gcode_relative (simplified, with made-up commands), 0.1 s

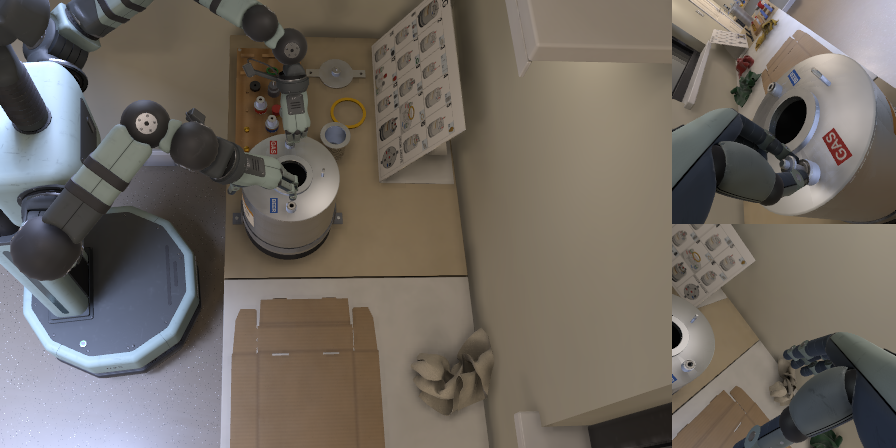R 453 -216 1227, 0 0 -100, 100 0 0, 81, tips 13 -10 103, 18 89 104, 3 90 105, -11 90 102. L 534 1 1012, 1 -5 -100, -5 100 -5, 1, tips 13 -30 104, 14 -48 106, 5 -38 53, -8 -36 47. Base. Camera 412 -730 2264, 14 38 -91, 99 -14 9

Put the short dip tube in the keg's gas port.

T2 G91 G1 X0.0 Y0.0 Z0.0 A0.0 B0.0 C0.0 S1.3
